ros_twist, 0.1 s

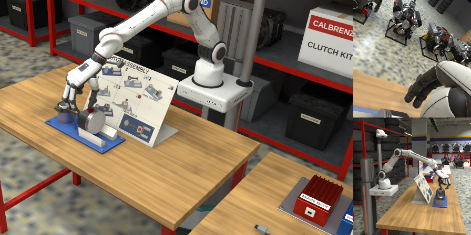R 801 -156 150, 0 0 -100, 94 -35 0, 41, tips 20 35 177, 34 97 178, 9 97 178, -14 57 94, -30 55 85. Camera 1856 952 1009, -73 -46 -50, -57 82 9

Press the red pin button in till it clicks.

twist: {linear: {x: 0.000, y: 0.000, z: 0.000}, angular: {x: 0.00, y: 0.00, z: 0.00}}
gripper: {position: 0.040}
thumb: {thumb_x: 0.000, thumb_y: 0.000, thumb_z: 0.000}
index: {index_x: 0.000, index_y: 0.000, index_z: 0.000}
middle: {middle_x: 0.000, middle_y: 0.000, middle_z: 0.000}
ring: {ring_x: 0.000, ring_y: 0.000, ring_z: 0.000}
little: {little_x: 0.000, little_y: 0.000, little_z: 0.000}
